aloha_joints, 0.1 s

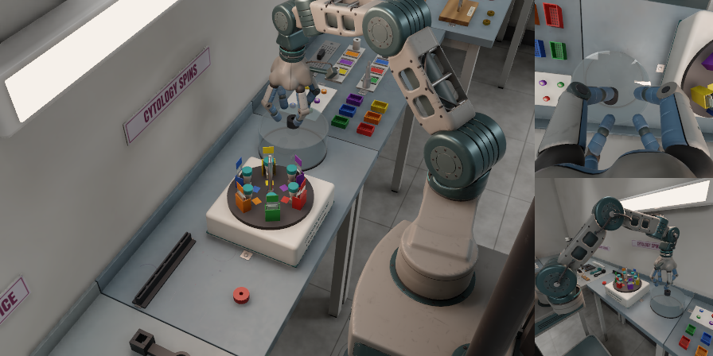R joints 85 -63 40 76 -1 64 -73, 509 -338 149, 0 1 -100, 62 78 1, 52, tips 0 -35 157, 36 0 158, 0 35 157, -36 0 157. Torso joints 593. Base. Camera 25 736 1055, 33 -64 -69, -89 -45 -1
[1.481, -1.097, 0.690, 1.332, -0.018, 1.125, -1.268, 0.32, 0.000, -0.035, 0.157, 0.036, 0.000, 0.158, 0.000, 0.035, 0.157, -0.036, 0.000, 0.157, 0.593, 0.000, 0.000, 0.000]

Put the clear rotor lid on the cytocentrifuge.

[1.464, -1.036, 0.743, 1.287, -0.007, 1.108, -1.322, 0.32, 0.000, -0.035, 0.158, 0.036, 0.000, 0.158, 0.000, 0.035, 0.157, -0.036, 0.000, 0.157, 0.593, 0.000, 0.000, 0.000]
